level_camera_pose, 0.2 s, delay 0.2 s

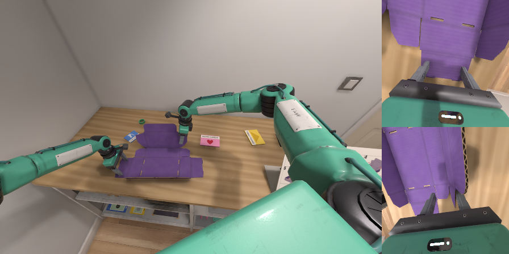R -56 635 550, -18 98 -5, -1 5 100, 50. L -383 732 428, 20 98 0, -1 0 -100, 80. Base. Head -23 45. Camera 748, 0 70 71, 100 0 0
R486659387482598495499505600050 L404683357520598500499500400080 B500500500 E500500

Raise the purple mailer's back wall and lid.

R486659386480598493497506600040 L405689357521598500501500400080 E501500
